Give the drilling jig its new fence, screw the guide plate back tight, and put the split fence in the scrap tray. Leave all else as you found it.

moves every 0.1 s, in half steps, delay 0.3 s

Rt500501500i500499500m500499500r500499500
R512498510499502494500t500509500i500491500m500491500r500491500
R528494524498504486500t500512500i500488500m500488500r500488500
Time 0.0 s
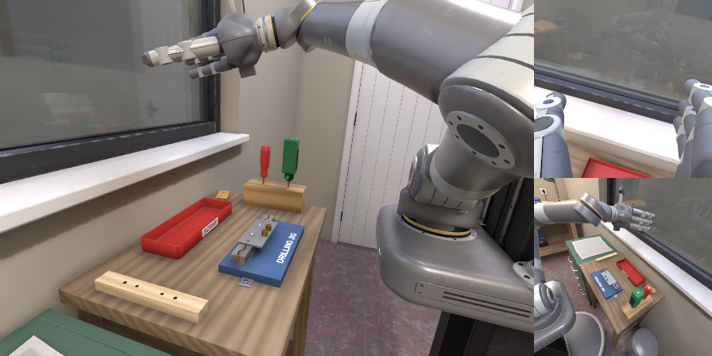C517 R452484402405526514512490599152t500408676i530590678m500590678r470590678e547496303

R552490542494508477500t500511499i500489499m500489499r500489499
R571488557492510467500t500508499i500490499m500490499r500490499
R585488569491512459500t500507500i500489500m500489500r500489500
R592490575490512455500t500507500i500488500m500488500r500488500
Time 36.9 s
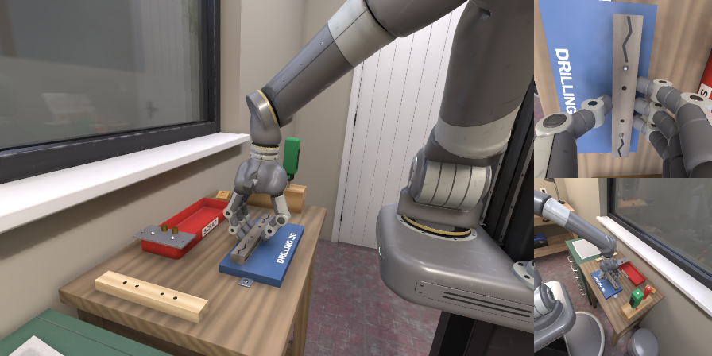C517 R496575395494600502406494532025t500476675i530523678m500523677r470523677e556460327

R498486500
R500474500
R500464500e517496495
R498460500
R498464500
R498470502
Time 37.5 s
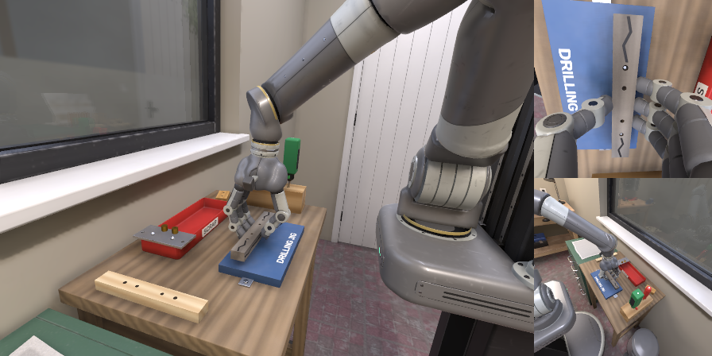C517 R496573395494600502406494532024t500476675i530523678m500523677r470523677e558460327

R486476511502500500500
R467482522504500497500
R445492536506500497500
R425498549508500497500e424524519
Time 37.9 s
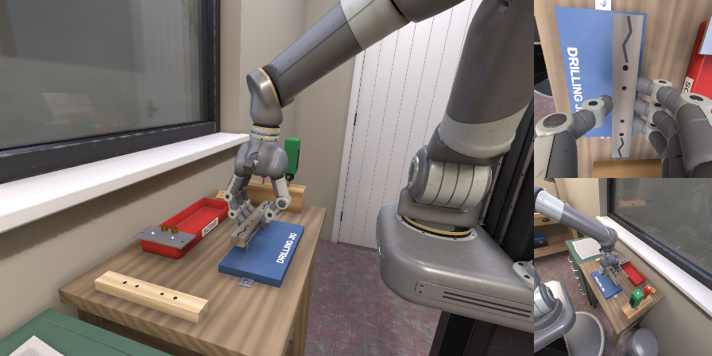C517 R495565395494600502406494532024t500476675i530523678m500523677r470523677e562458327

R413502558510500496500e410536522
R409504560512500498500e411540524
R415502557510500498500e419540526
R423502550508500499500e431540526
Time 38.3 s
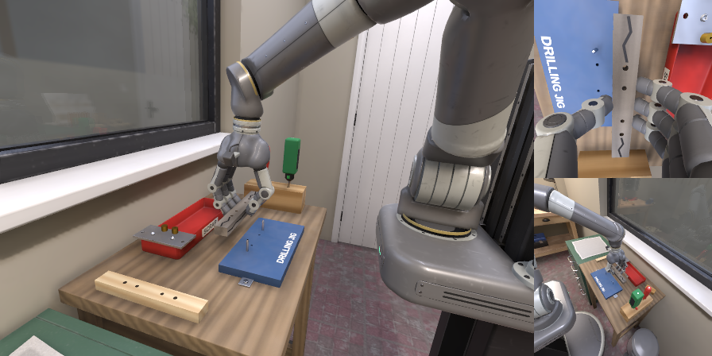C517 R484562403496600506405494532024t500476675i530523678m500523677r470523677e550461330

R442502538508500501500
R460500527506500501500
R482498513
R494500503
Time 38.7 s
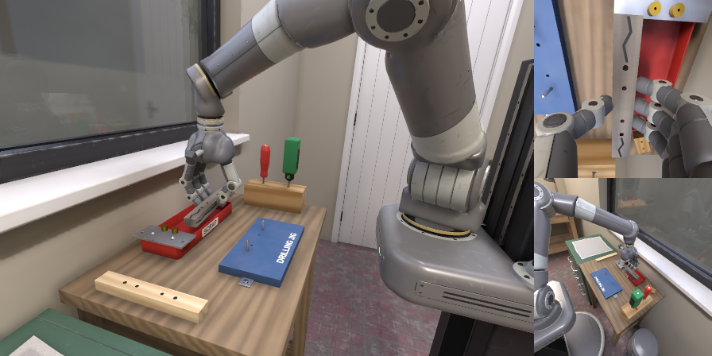C517 R465563415500599513405495532024t500476675i530523678m500523677r470523677e532470337

hold
hold
R496514503502500502500
R491530506
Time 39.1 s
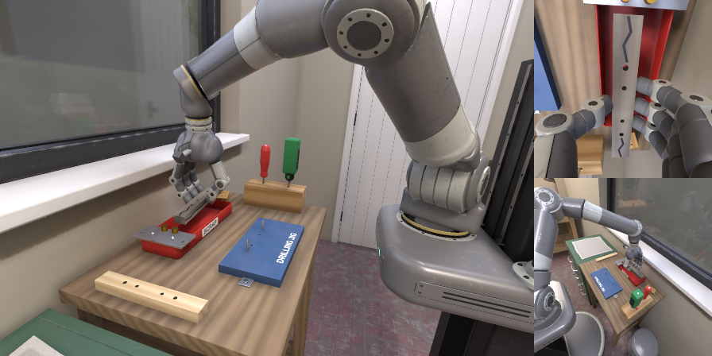C517 R459563419500599516405494532024t500476675i530523678m500523677r470523677e527473339

R487540504
R489538506
R494530501
R497518496
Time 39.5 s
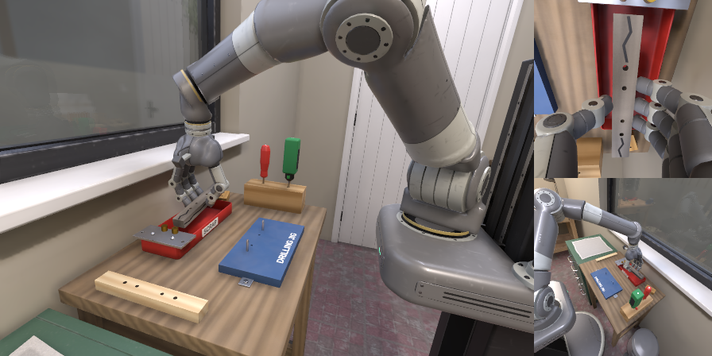C517 R458567419499599517405493532024t500476675i530523678m500523677r470523677e526475338

R496510490e496510490
R496506487498500500500e499508492
R495508485492500503500
R496510487487500504500
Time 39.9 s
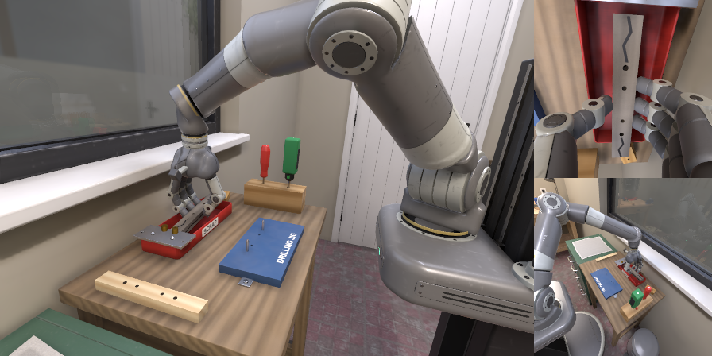C517 R457574419499599517405493532024t500476675i530523678m500523677r470523677e523478339

R497512496483500505500
R500514502483500507500
R500508502489500506500
hold
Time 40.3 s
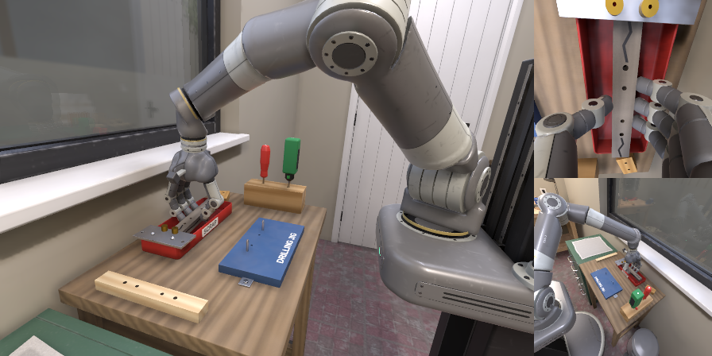C517 R456576416497599512406494532024t500476675i530523678m500523677r470523677e523478340

hold
hold
Rt500516494i500491497m500492497r500492497
Rt500505498i500497499m500497499r500497499
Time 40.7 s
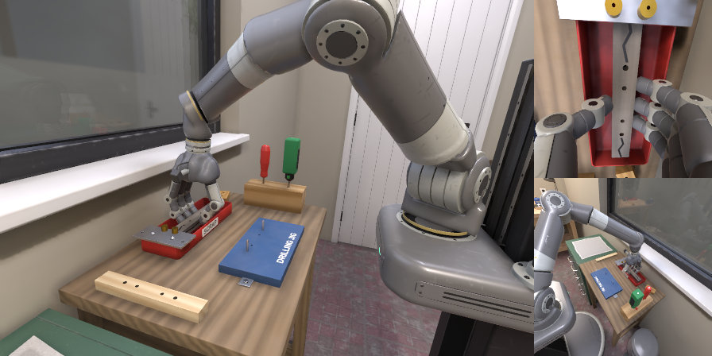C517 R455578416494600503406493533024t500476675i530523678m500523677r470523677e522475345

Rt500499500i500501500m500501500r500501500
Rt500498500i500502500m500502500r500502500
Rt500498500i500503500m500503500r500503500
R502498502500500498500
hold
R500500500t500499500
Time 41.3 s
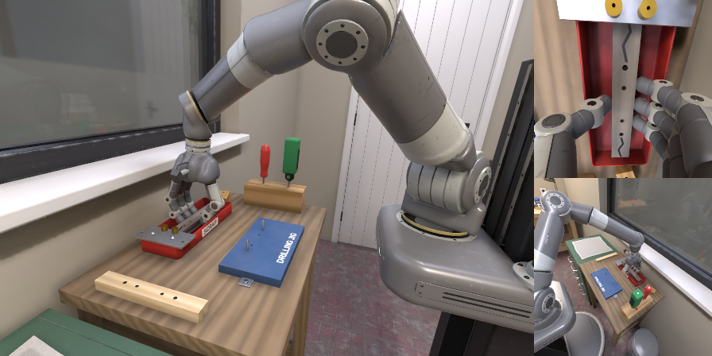C517 R455577416494600503406493533028t500474675i530524678m500525678r470525678e522475345

R500498498
R500478500t500499500
R499458496500498502500
R500452476503484504500t500499500i500501500e530472487
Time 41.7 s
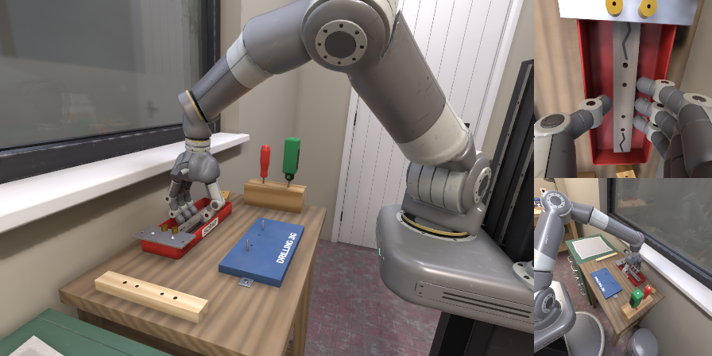C517 R455577416495600503406494533031t500473675i530526678m500527678r470527678e522475345

R498458452505468503500t500498500m500501500r500501500e543468476
R495474436507458505500i500501500e550468475
R496490428507452507500i500501500e553470477
R497498423505450507500e551470479
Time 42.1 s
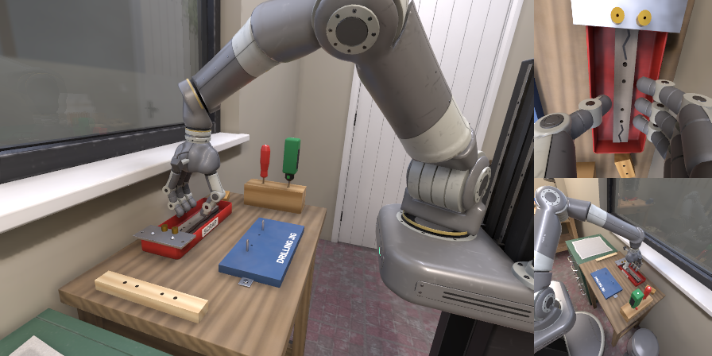C517 R455570414493600504404492528032t500472675i530527678m500527678r470527678e526471344

R497500423505450507500
R495500426507450507500
R495498426507450507500
R495498424507450507500
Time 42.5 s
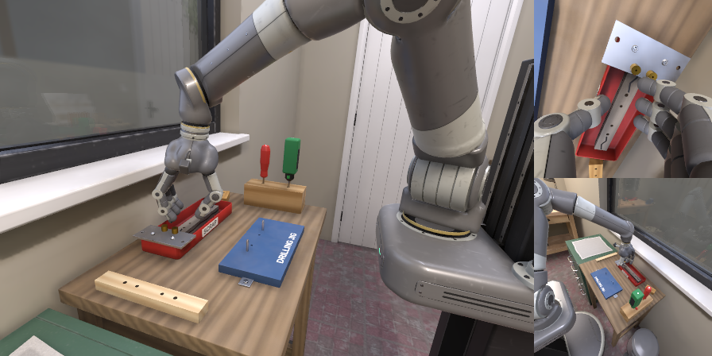C517 R454566398486599505401487492034t500470675i530528678m500528678r470528678e538464339

R497498423505450507500e539480501
R497498425505450507500
R495498426507450507500
R495498426507450507500
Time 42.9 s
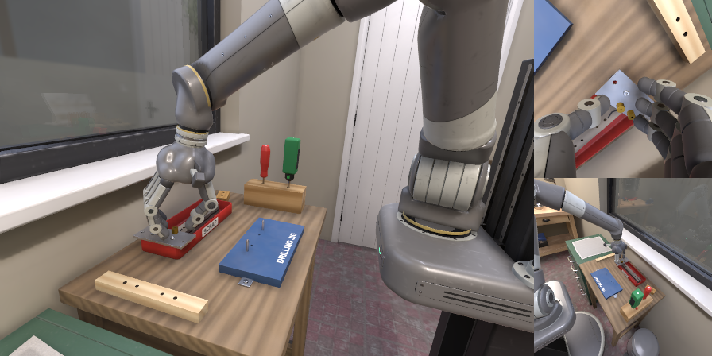C517 R453566381479598504413483454034t500470675i530528678m500528678r470528678e548458338

R495498426505450507500
R496498432505454507500e518488509
R496498440505460507500e513492504
R498500452503468506500e507494507
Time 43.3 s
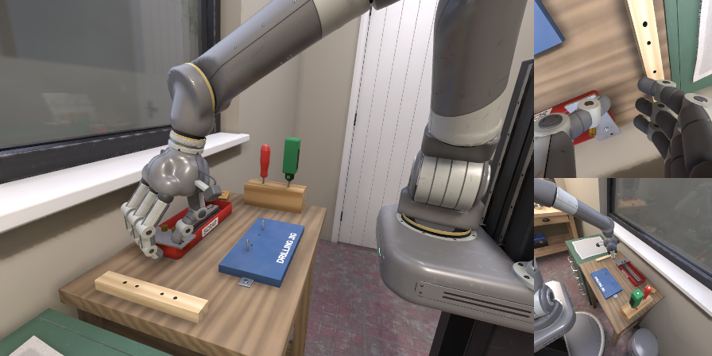C517 R452566364473596499438482423034t500470675i530528678m500528678r470528678e555454340

R499498468501478504500
R500498486500490502500
hold
hold
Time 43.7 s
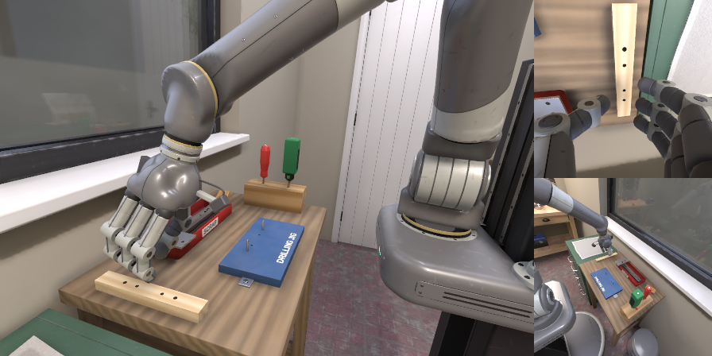C517 R452566351470595494466484407034t500470675i530528678m500528678r470528678e558451341

hold
hold
R500500500
R498504500499500496500t500495500i500505500m500505500r500505500
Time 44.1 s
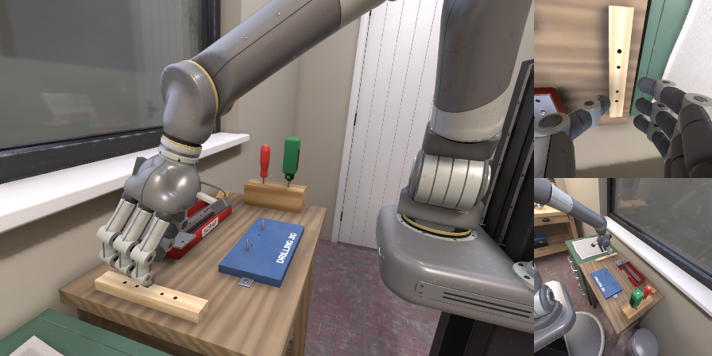C517 R451565349469595493470484406034t500470675i530528678m500528678r470528678e558451342

R498512500500500488500
R498522498501498480500
R497532496501498471500
R498538500501500469500
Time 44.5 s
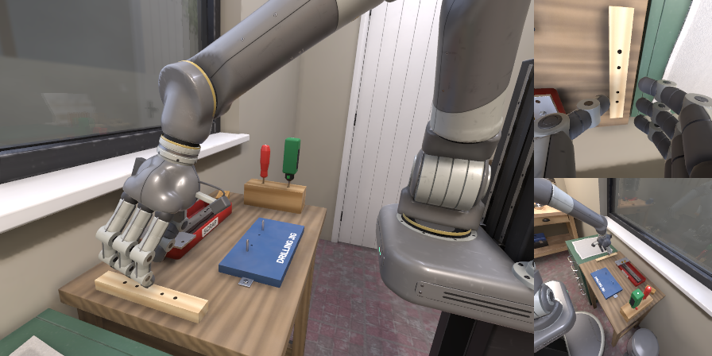C517 R451566349471596493470484406038t500468675i530530678m500530678r470530678e557452341

R498542500501500473500
R498538500501500482500
R500534500
R500522502500500498500
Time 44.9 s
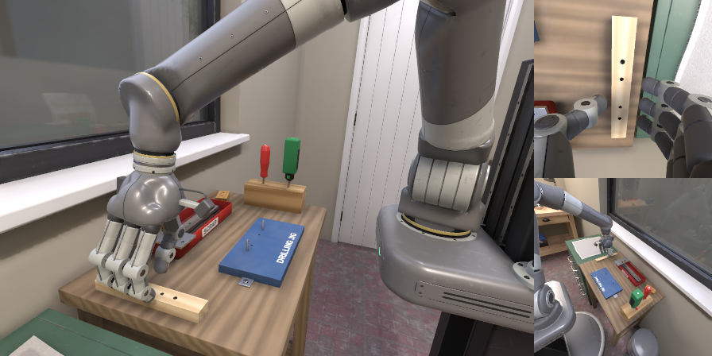C517 R451574348492599494468492406044t500465675i530533678m500533678r470533678e546459337

R500508500e495508493
hold
hold
hold
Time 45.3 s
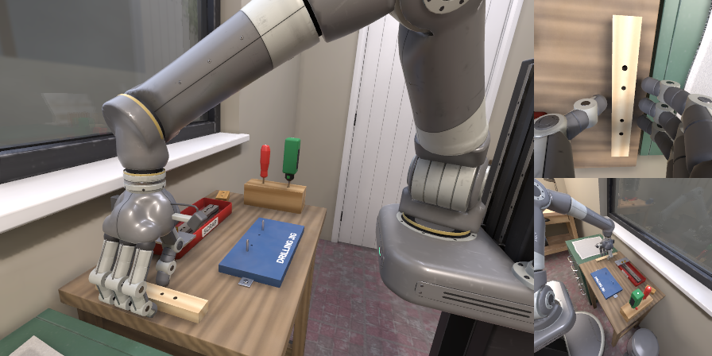C517 R451580349498600495467494406044t500465675i530533678m500533678r470533678e539465336

hold
Rt500503500i500496500m500497500r500496500
Rt500511500i500488500m500489500r500489500
Rr500489500
Rt500507500i500494500m500494500r500494500
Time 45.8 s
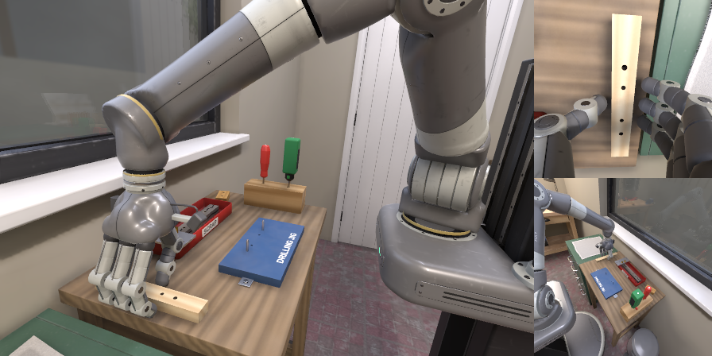C517 R451580348498600495467494406044t500465675i530533678m500533678r470533678e539465335

Rt500504499i500499499
Rt500512496i500495498m500496498r500495498
Rt500520492i500490497m500491497r500491497
Rt500520492i500489497m500490497r500490497
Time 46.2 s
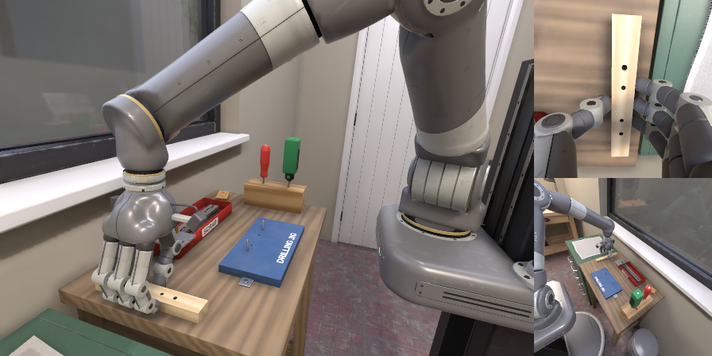C517 R451580348498600495467494406027t500473676i530524678m500524678r470524678e539465335

Rt500521492i500487496m500488497r500488496
Rt500520492
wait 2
R500486500
R500470500
R502452500
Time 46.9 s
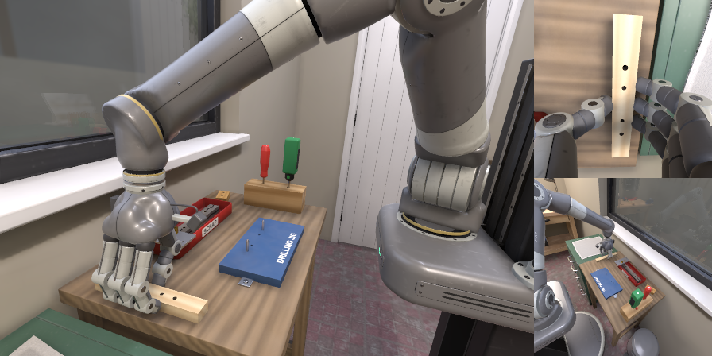C517 R451580348498600495467494406024t500475675i530523678m500523678r470523678e539465335

R502442502
R505440505500504500500e520482509
R510448510500510500500
R524462524500524500500
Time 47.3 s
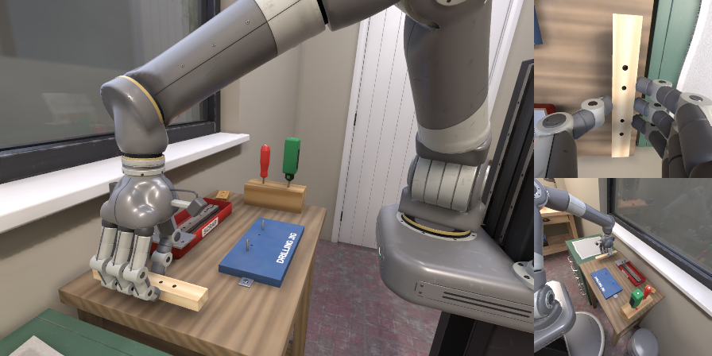C517 R451572348497600494467494406024t500475675i530523678m500523678r470523678e541463337

R539476538500538498500
R545490547500546498500
R547500549500548500500e534486494
R549502548502548500500
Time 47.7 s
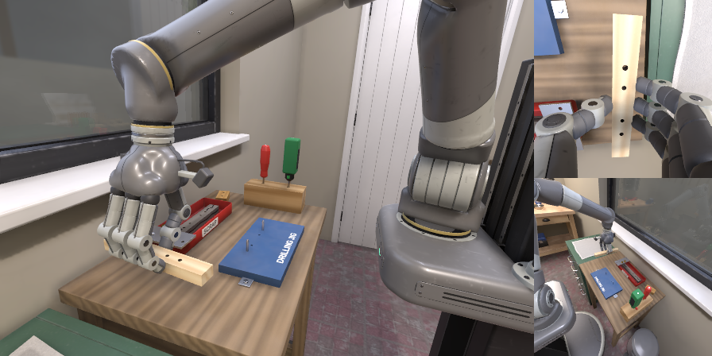C517 R455562352496600495455494411024t500475675i530523678m500523678r470523678e547458339

R549502548502548498500
R547502551500550498500
R547502551500550500500
R547502549502548500500e524496488
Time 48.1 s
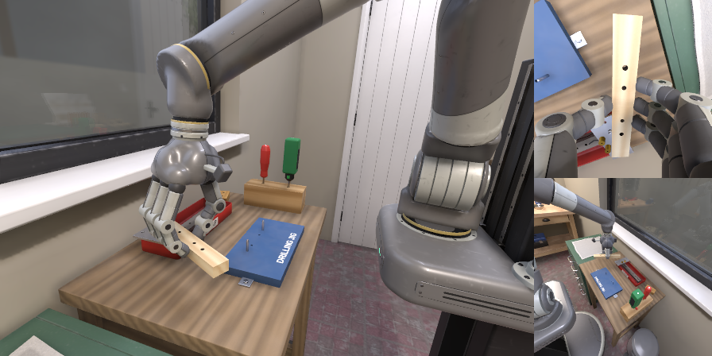C517 R466562363495600496426494434024t500475675i530523678m500523678r470523678e555454339

R549502548502548498500e519502482
R547504549500548498500e517504483
R547502551500548500500e515506481
R547502551502548500500
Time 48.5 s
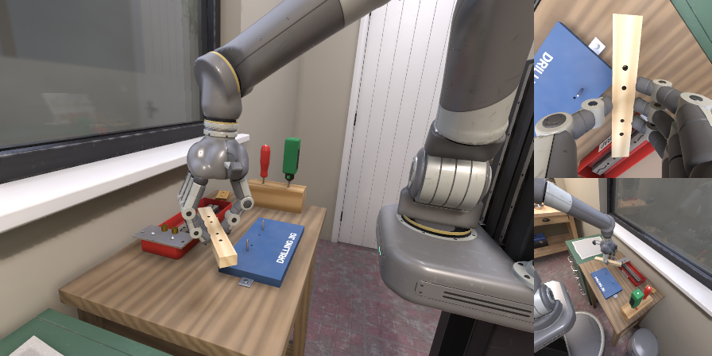C517 R476562375494600498406494466024t500475675i530523678m500523678r470523678e561451339

R547502549502548498500
R544504545500546498500
R542506542500540500500
R530514531502530500500
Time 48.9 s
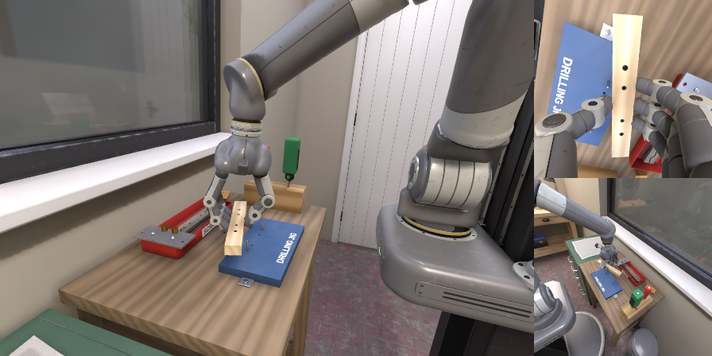C517 R487563386494600501400494504024t500475675i530523678m500523678r470523678e565452335

R518520519502518500500
R508516511500508498500
hold
hold
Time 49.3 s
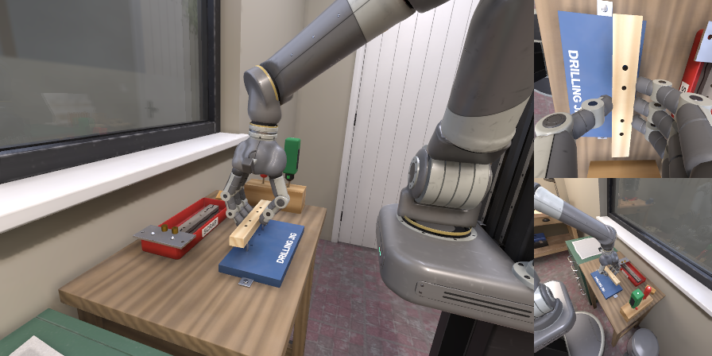C517 R494565394494600502405494531024t500475675i530523678m500523678r470523678e565455331

R500500498502500500500
hold
hold
hold
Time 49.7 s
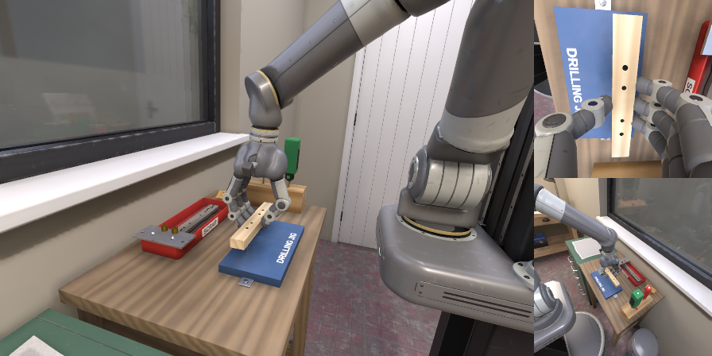C517 R495567395495600502406494533024t500475675i530523678m500523678r470523678e563455331

R502504502
R505508503500500502500
R505510503
R504510501
R500510500
